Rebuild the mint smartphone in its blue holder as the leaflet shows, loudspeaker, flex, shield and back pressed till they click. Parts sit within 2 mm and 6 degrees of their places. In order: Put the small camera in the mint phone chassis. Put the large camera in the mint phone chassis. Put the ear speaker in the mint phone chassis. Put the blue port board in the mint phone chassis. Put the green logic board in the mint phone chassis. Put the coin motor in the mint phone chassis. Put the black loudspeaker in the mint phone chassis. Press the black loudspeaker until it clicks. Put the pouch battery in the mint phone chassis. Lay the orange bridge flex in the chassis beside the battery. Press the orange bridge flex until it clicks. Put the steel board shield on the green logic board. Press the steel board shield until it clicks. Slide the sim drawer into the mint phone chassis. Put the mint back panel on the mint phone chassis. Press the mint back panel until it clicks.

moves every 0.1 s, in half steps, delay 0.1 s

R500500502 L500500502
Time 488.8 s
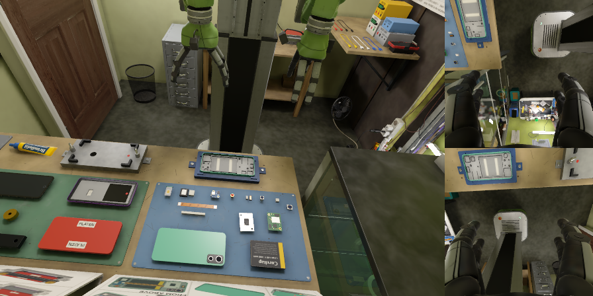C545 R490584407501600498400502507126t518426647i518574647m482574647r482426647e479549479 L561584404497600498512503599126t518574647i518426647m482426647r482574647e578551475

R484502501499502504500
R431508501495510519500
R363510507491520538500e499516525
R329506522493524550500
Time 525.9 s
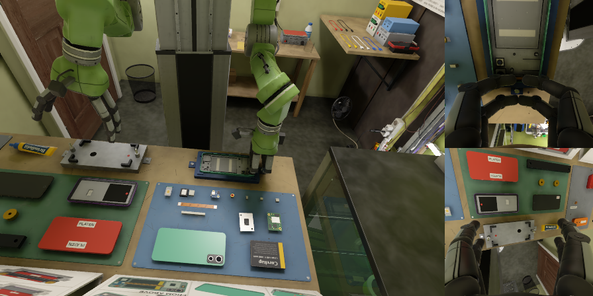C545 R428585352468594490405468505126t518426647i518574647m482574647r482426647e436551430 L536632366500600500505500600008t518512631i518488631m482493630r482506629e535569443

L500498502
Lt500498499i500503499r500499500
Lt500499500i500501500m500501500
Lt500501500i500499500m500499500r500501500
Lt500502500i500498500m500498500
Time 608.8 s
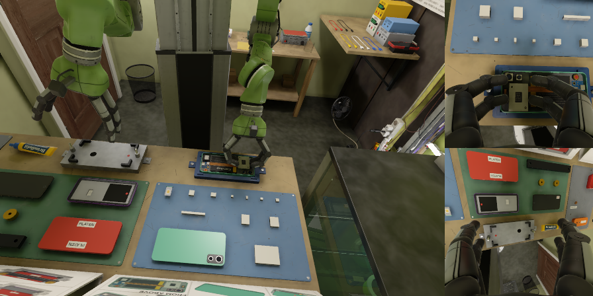C545 R428585352468594490405468505126t518426647i518574647m482574647r482426647e436551430 L525629364496588453400498505033t518524631i518476631m482476631r482524631e541571469

L500480502
hold
L500498500
hold
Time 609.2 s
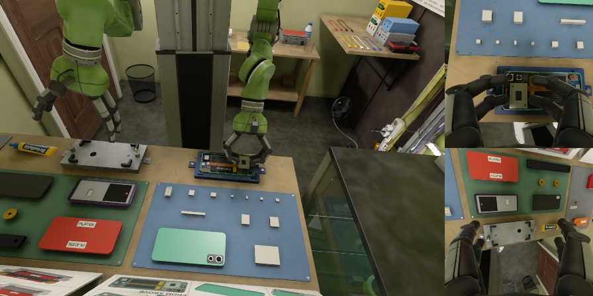C545 R428585352468594489405468505126t518426647i518574647m482574647r482426647e436551430 L525626364496588453400498505033t518524631i518476631m482476631r482524631e541571470

hold
L500500500498500500500t500494500i500505500m500505500r500495500
L500500498
L500500498498500498500t500495500i500505500m500505500r500495500
L500500498498498498500i500504500m500505500r500495500
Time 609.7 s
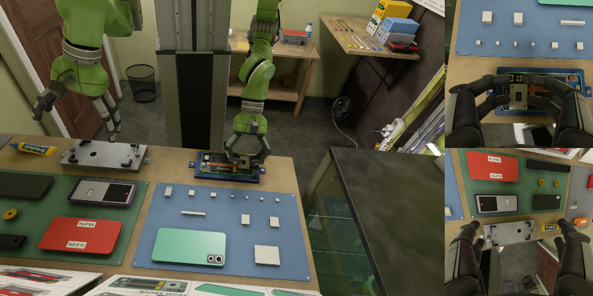C545 R428585352468594490405468505126t518426647i518574647m482574647r482426647e436551430 L525626364496587452400499505023t518519631i518480631m482480631r482520631e541571470

L500504498496498499500t500499500i500503500
L500510498t500501499i500503499m500503499r500497499
L500512500t500494496i500513494m500512494r500488494
L500512498t500500499i500502499m500502499r500498499
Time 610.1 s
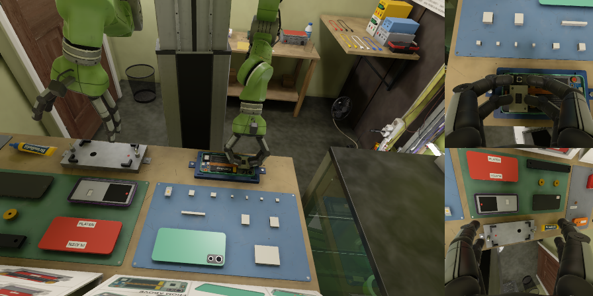C545 R428585352468594490405468505126t518426647i518574647m482574647r482426647e436551430 L525628363497587450400499504015t518517629i518486629m482486629r482514629e541571470

L500514498t500495498i500507497m500507497r500493497
L500514498t500502502i500494503m500494503r500506503
L500516498t500501502m500494503r500506503
L500520498m500492504r500508504
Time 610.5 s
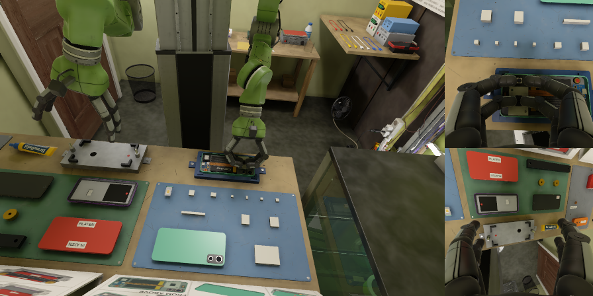C545 R428585352468594489405468505126t518426647i518574647m482574647r482426647e436551430 L525629363497586450400499504014t518516630i518486630m482489626r482510626e541571469

L500520498500500500500m500491506r500509506
Lm500490507r500511507
Lm500489508r500512508
Lm500488508r500514508
L500516498t500501500i500499500m500486509r500516509
L491500496m500484509r500517509
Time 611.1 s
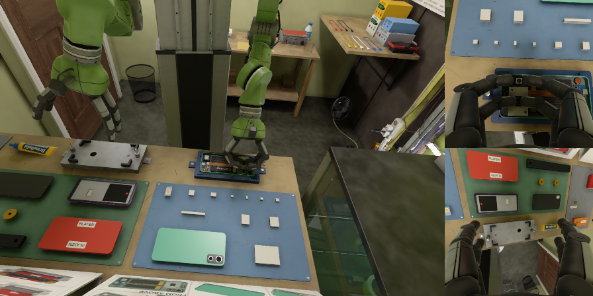C545 R428585352468594489405468505126t518426647i518574647m482574647r482426647e436551430 L525630362497587450400500504017t518517630i518484630m482489626r482511626e541572469

L480482490m500484509r500518509
L452476474500500500500m500486507r500514507
L428474463m500496502r500498499
L413478459502502500500m500507497r500491496
